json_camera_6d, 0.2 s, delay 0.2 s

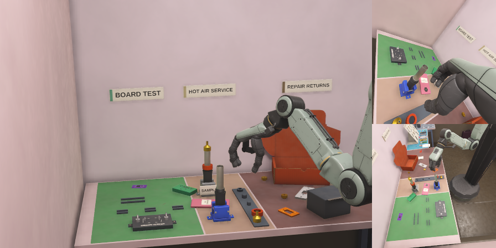R 201 137 1673, -7 94 32, -78 -25 58, 50, tips 19 21 148, 30 91 149, 8 91 150, -13 49 80. Camera 733, -2 -97 -24
{"arm": {"position": [0.201, 0.137, 1.673], "rotation": [-0.625, 0.213, -0.751, -0.777, -0.253, 0.576], "gripper": 0.050, "thumb": [0.019, 0.021, 0.148], "index": [0.030, 0.091, 0.149], "middle": [0.008, 0.091, 0.150], "ring": [-0.013, 0.049, 0.080]}}

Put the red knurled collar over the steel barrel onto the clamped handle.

{"arm": {"position": [0.240, 0.210, 1.693], "rotation": [-0.398, 0.231, -0.888, -0.917, -0.102, 0.385], "gripper": 0.050, "thumb": [0.019, 0.021, 0.148], "index": [0.030, 0.091, 0.149], "middle": [0.008, 0.091, 0.150], "ring": [-0.013, 0.048, 0.079]}}
